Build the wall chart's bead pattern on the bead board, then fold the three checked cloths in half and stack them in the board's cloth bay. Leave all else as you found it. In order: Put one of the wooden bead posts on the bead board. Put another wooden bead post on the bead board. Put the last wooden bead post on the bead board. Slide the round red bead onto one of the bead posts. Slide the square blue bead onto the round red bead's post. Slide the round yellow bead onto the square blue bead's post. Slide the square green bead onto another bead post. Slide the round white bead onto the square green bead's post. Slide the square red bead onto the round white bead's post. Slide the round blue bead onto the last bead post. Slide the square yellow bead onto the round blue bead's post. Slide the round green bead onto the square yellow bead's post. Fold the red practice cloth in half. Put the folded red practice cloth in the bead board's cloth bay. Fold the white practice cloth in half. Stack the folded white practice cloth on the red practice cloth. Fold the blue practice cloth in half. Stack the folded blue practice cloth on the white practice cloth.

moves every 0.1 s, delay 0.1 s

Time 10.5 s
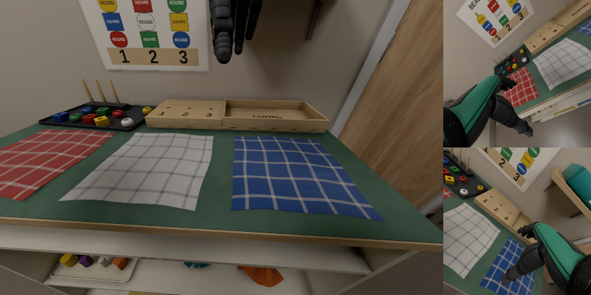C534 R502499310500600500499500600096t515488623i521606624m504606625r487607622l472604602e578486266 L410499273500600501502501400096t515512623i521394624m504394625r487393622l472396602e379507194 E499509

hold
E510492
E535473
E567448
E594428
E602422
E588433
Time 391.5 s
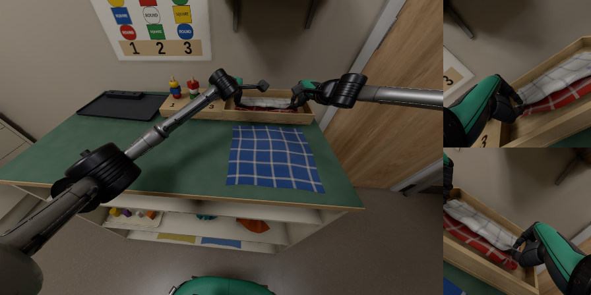C546 R568575375493591540508460591000t516539623i517556624m507544567r490541559l478540553e609520261 L515574386516591537486540409000t515467623i518451624m506457567r490458559l479460553e440561293 E506531

R500495500m500500505l500499503 L500494499t500510501m500500506r500500502l500500503
R500494500t500494501i499505501m500500502r500500502l500500502 L500494500t500504500i499493500m500501503r500500502
R500494499m500500502 L500495500m500499501r500500502l500500502
R500493499t500501500 L500494500
R500493499m500500501l500500502 L500492499r500500502l500500502
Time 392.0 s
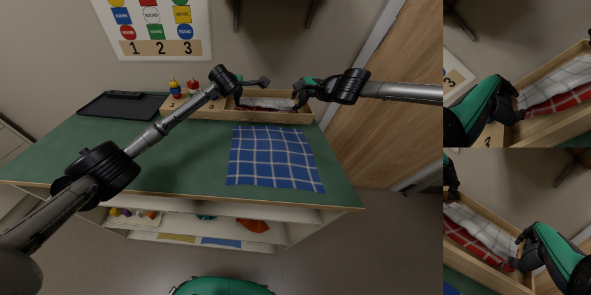C546 R568573375493591540508460591019t515523625i515571626m506544574r490540566l479539558e609519261 L515572386516591537486540409019t515477624i515429625m506457574r490459564l478461558e440560293 E506531

R499491499 L500491498
R499490498 L499490497r500501501
R499488496 L499489497r500501501l501500501
R500487495 L499487495
R500486494 L500486494
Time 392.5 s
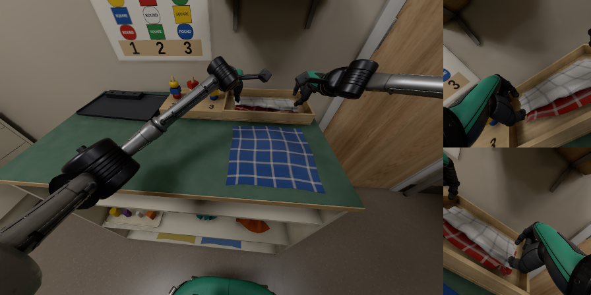C546 R568568374493591540508460591018t515524624i515570626m506544574r490540566l478539560e610517260 L515567385516591537486540409019t515477624i515429625m506456574r490460566l479461560e440558294 E506531

R500487494 L499487494
R499489494 L499489495
R499493496 L499492496
R500494497 L500495497e497495501
L500497498
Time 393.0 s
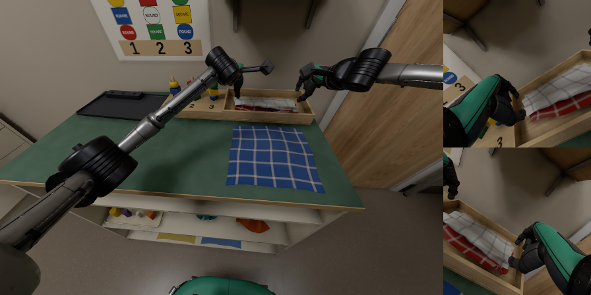C546 R567563372493591540508460591018t515524624i515570626m506544574r490540566l478539560e611515257 L515562383516591537486540409019t515477624i515429625m506456574r490460566l479461560e439557294 E506531

hold
hold
hold
R499500497499500500500 L500500496499500500500
R499500492498500500500 L499500491498500500500
R498501486496500500500 L498501485496500500500
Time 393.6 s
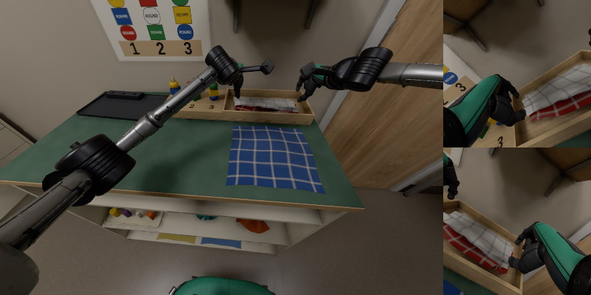C547 R569562373493592540507461592018t515524624i515570626m506544574r490540566l478539560e614515258 L516561383516592537486539409019t515477624i515429625m506456574r490460566l479461560e440556295 E506531

R498502481494500501500 L498501480495501501500
R497502476493500501500 L497502475493501501500
R498502472492500501500e506495487 L496502470492500501500
R497504469491500501500e507495486 L496503467491500501500
R497504469490501501500e507495486 L496504466490500501500
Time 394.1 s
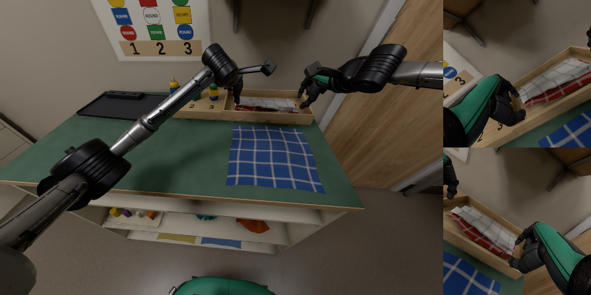C547 R568563362492595530508470595018t515524624i515570626m506544574r490540566l478539560e617513253 L515562372515595528485530406019t515477624i515429625m506456574r490460566l479461560e437558294 E506531

R496506469490500501500 L497505466490500501500
R496507470491500501500 L497506466490500501500
R496510470491500501500 L497510467490500502500
R496511471491500501500 L497511468491501502500
R496512471491500501500 L497513468491501502500
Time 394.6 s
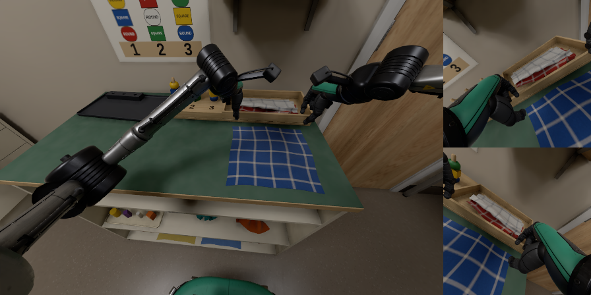C547 R566567348490598517509484598018t515524624i515570626m506544574r490540566l478539560e620513247 L513566356514598514485516402019t515477624i515429625m506456574r490460566l479461560e434561292 E506531

R497513471491500501500 L497513468490500501500e495507497
R497513471491500501500 L498513468490500501500e496507497
R497514473491500501500 L498514470491500501500e496507496
R496511477492499501500 L498512474493500501500e498507495
R497510480493499500500 L498510479493500501500
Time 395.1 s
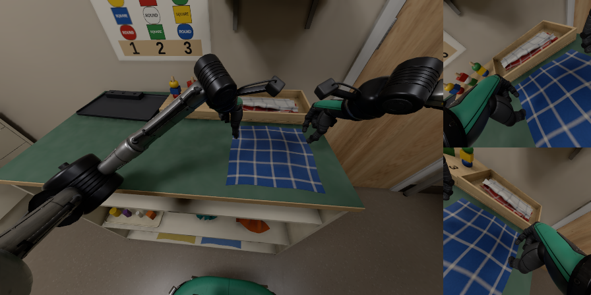C546 R562574329488599501510500599018t515524624i515570626m506544574r490540566l478539560e621516240 L510573337512599498484500401019t515477624i515429625m506456574r490460566l479461560e429565289 E506531

R498507485495500500500 L499506484495500501500
R499505490 L499504489496500501500
R499502495498500501500 L500503494
L500501498
R500499500500500500500
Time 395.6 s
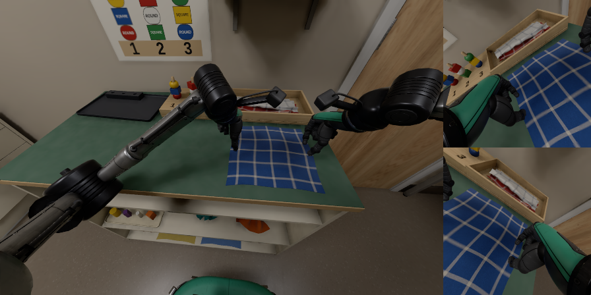C547 R563577324488599494509508599018t515524624i515570626m506544574r490540566l478539560e624517240 L511576330510599490485492402019t515477624i515429625m506456574r490460566l479461560e431568288 E506531

hold
R500500500
hold
R502502500 L501502500
R503504500500501500500 L501504500500501500500
R504507500 L502507500
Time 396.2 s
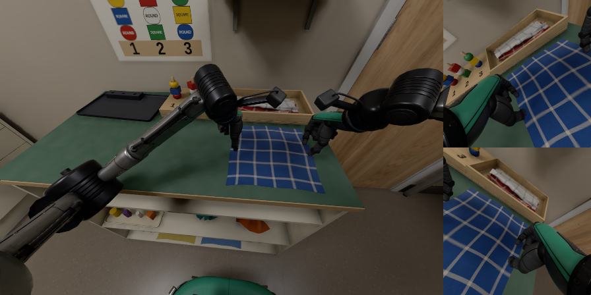C547 R563578324487599493509508599018t515524624i515570626m506544574r490540566l478539560e624517240 L511576330510599490484492402019t515477624i515429625m506456574r490460566l479461560e431568288 E506531

R503508500500501500500e500498499 L502508501500501500500
R503508499e500498499 L502508501500501500500
R502506500500501500500 L501507500
R502506499 L500506500
R501505500 L500505500
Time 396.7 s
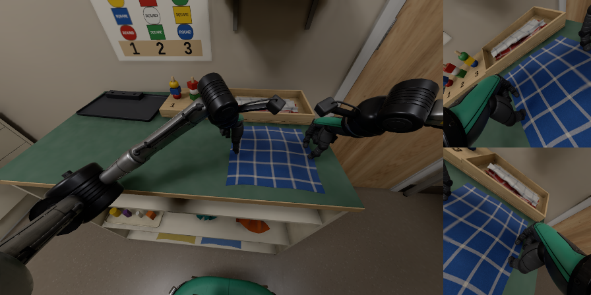C547 R565581324487599493510508599018t515524624i515570626m506544574r490540566l478539560e624517239 L512580331510599489483491402019t515477624i515429625m506456574r490460566l479461560e431569287 E506531

R500504500 L500504500
R500503500 L500503500
R500502500 L500502500
hold
R500501499
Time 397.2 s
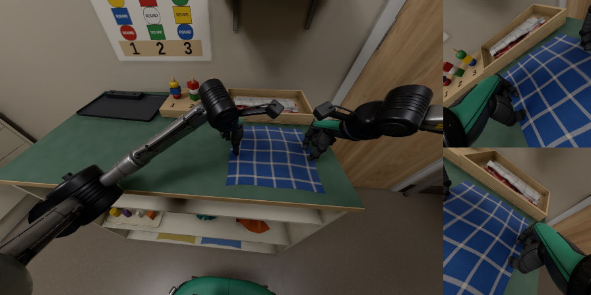C547 R565583324487599493511508599018t515524624i515570626m506544574r490540566l478539560e625518239 L512582331510599490483491402019t515477624i515429625m506456574r490460566l479461560e430570286 E506531

hold
Li500501500
hold
Ri500499499
R500502500 L500502500
hold
R500502499i500499500 L500503499
R500501498 L500502498i500501501
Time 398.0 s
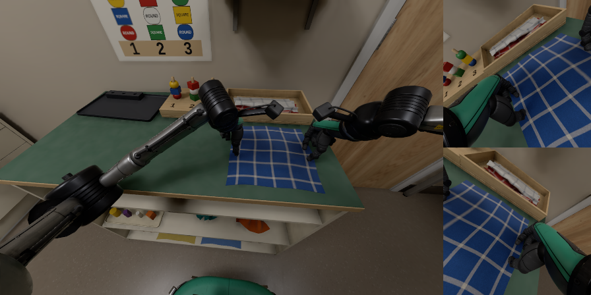C547 R565583324487599493511508599018t515524624i515570625m506544574r490540566l478539560e625518240 L512582331510599490483492402019t515477624i515430625m506456574r490460566l479461560e430570286 E506531

R500501497 L500502496
R499502495 L499503495
R499502494i500498500 L499503493
R499502492i500496500 L499503492
R499502491e504507495 L499504491i501506499
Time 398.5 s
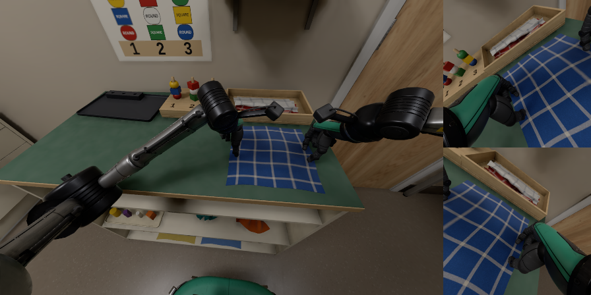C547 R565583323487599494511507599020t515524624i515573625m506544574r490540566l478539560e625518238 L512582330511599491483493402020t515477624i515426627m506456574r490460566l479461560e430570286 E506531

R499502490i501493500e503509495 L499504491
R498502491e503506495 L499504490i501509498
R499503491i501492499e502504496 L498504491i501509498
R499503492 L498503492i501510498
R499503492i501491498 L499503493i501509498
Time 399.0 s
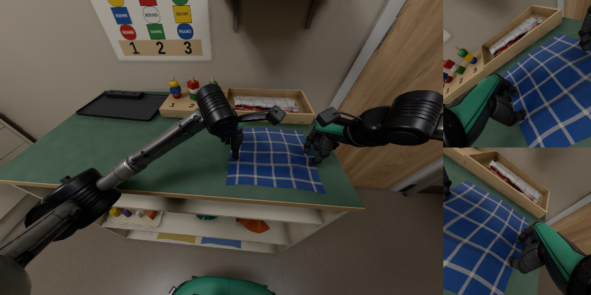C546 R563583318487599494512507599020t515524624i515574626m506544574r490540566l478539560e624521234 L510583325511599491482493402020t515477624i515428626m506456574r490460566l479461560e427572285 E506531

R499502494i501491498 L500502494
R499502495 L500502495
Ri500494499 Li500503500
Ri500497500 Li500501500
hold
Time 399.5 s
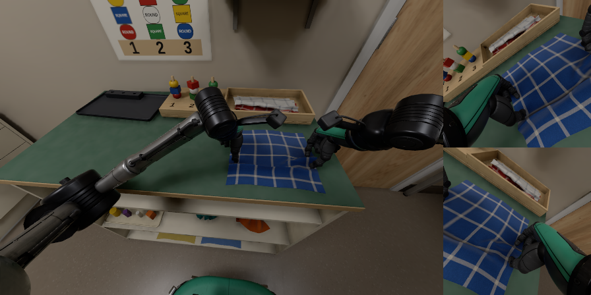C546 R562584315487599494512508599016t515524624i516566625m506544574r490540566l478539560e624522232 L509583323510599490482492402017t515477624i516434624m506456574r490460566l479461560e426572284 E506531

Ri500499500 Li499500500
Ri499500500 Li499499501
Ri499501500 Li499498501
hold
Ri499502500 Li499497501
L499501500500500500500
R500498500501500500500i500503501 L499500500501500500500i499496501
R500495500502500499500i500503501 L499498501502500500500
R500491500503500499500i500503501 L500496500503500500500i499496500
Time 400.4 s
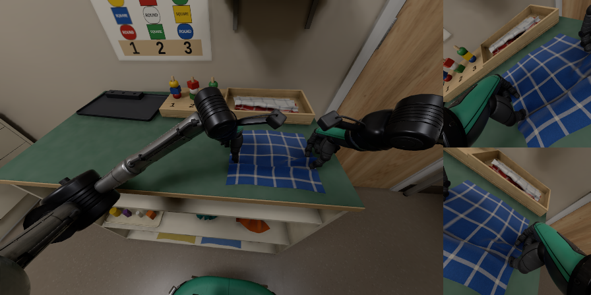C546 R562584315487599494512508599017t515524624i515567625m506544574r490540566l478539560e624522232 L510583322510599491482493402017t515476624i515433625m506456574r490460566l479461560e426572284 E506531

R500490499504500499500 L500494500504500499500i500497500
R500490501505500500500 L500494500505500499500i500500499
R500492502505500500500 L500495500505500499500
R501495505504500499500 L500497501504500500500i500501500
R501498507504500499500 L500498502503500500500
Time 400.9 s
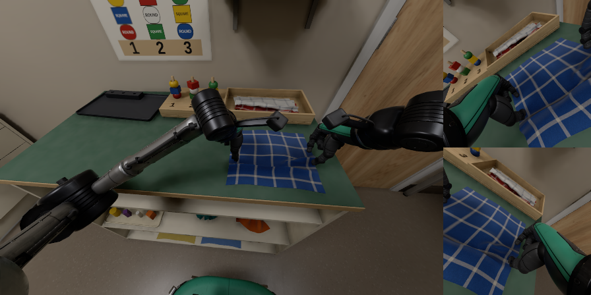C546 R562579316488599501512500599018t515524624i515570626m506544574r490540566l478539560e625523230 L510580323511599498482500402019t515476624i515430625m507456574r490460566l479461560e425572284 E506531

R501500507 L500499503503500500500
R501500505502500500500
L500500501
hold
R500500500
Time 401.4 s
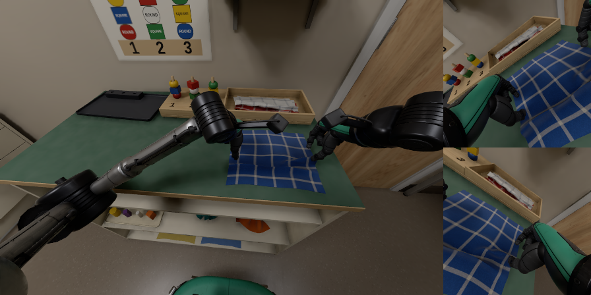C546 R563579319489599505512496599018t515524624i515570626m506544574r490540566l478539560e625523230 L510580324511599501482504402019t515477624i515430626m507456574r490460566l479461560e425572284 E506531

hold
Rt500502500i500496499
R500500500t500503500i500495499 L501501500501500499500
R500501500t501511498i502488497m500500498r500500498l501500498
R500503500t500501500i500501500m500499500r499500500l501500500 L501503500501500500500
R500505500t501508498i501493498m500500499r500500499l500500499 L500503500
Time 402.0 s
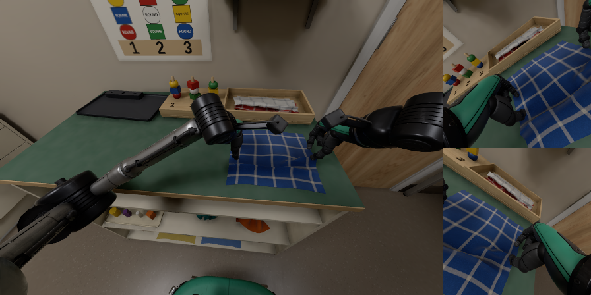C546 R563579319489599505512496599008t516530623i516562624m506544573r490540565l479539559e625523231 L510580324512599502482505402019t515477624i515430626m507456574r490460566l479461560e424572284 E506531

R500506500t499497501i498504501m500500501r500500501l500500501 L500504500
R500506499t500504499i500496499m500500499l500500499 L500503500
R500506499t500511497i501490497m500500497r500501498l500500498 L500504500
R500505498t500497501i500503501m500500501r500500501l500500501 L500504500
R500505499r500500501l500500501 L500503500
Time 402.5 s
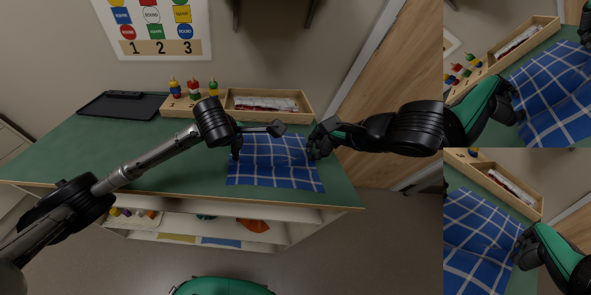C546 R563582319489599505512496599003t516534623i516559623m506543573r490540565l479539558e625523231 L510582324512599503482505402019t515477624i515430626m507456574r490460566l479461560e424573283 E506531

R500505499m500500502 L500502500
R500504499 L500502500
R499503499 L500503500
hold
Lt500500501
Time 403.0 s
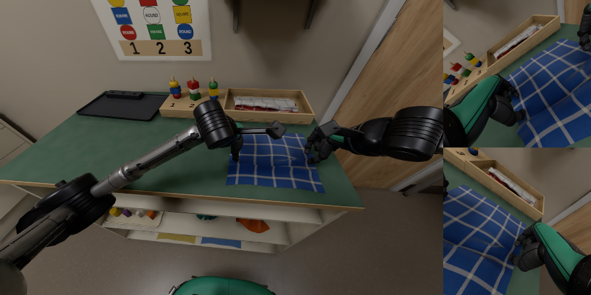C546 R563584319489599506512496599010t515530624i516565625m506543574r490540566l478539559e625524231 L510583324512599503482505402018t515476624i515430626m507456574r490460566l479461560e424573283 E506531

Rt500497501
Rt500496501
hold
R500503500
Rt500495501
R500503500498500500500 L500503501499500500500
R500503501497500500500 L500503501497500500500
R500502501497500500500t500494501 L500503501497500500500
R500502500497500501500 L500503501497500501500
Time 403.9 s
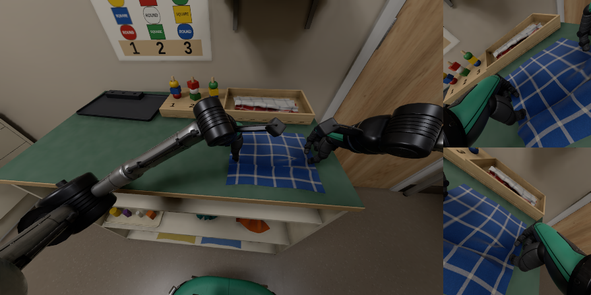C546 R563584319489599504511498599010t515529624i516565625m506543574r490540566l478539559e625524232 L510583324512599500482503402018t515476625i515430626m507456574r490460566l479461560e424573283 E506531

Rt500494501 Le499497501
Lt500501500
R500502499
Ri499500500
Rt500499501i499498500 Lt500497500i500503500
Rt500504500i500496500 L500502501t500494500i500506500
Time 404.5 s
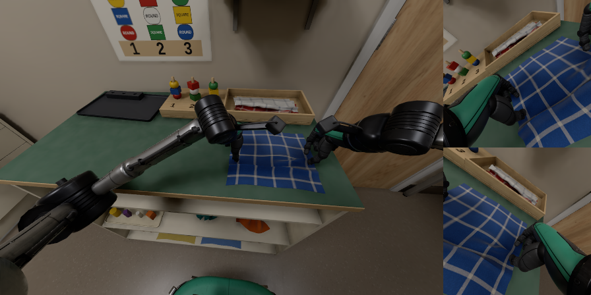C547 R564584320488599501511500599011t515528624i515565625m507543574r490540566l478539559e627523234 L512583326511599498482500402018t515476625i515430625m507456574r490460566l479461560e427572284 E506531

R500502498t500502500i500498500 L500502502
R500503497t501510497i502490497m500500499r500500499l501500499 L500503504t500493500i500507500
R500502498t502519494i503482494m500500497r500500497l501500497 L501503505t501491498i501507498
R500502498t503524491i504477491 L501503506t502479494i503515495m500500498r500500498l500500498
R500501499t502518493i503484493m500500497r500500497 L500503506t503469490i504522491m500500497r500500497
